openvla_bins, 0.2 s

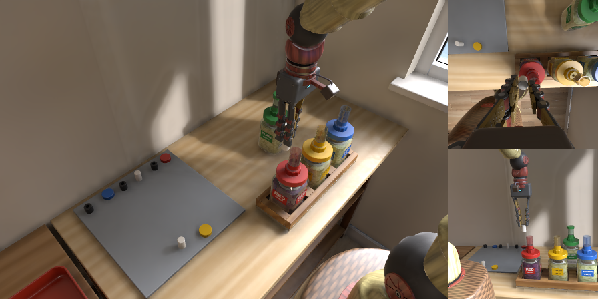R 160 -39 815, -1 72 69, 70 -49 52, 19. Base. Camera 854, -1 -72 -70

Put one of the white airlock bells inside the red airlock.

146 128 135 128 128 128 26 128 128 128
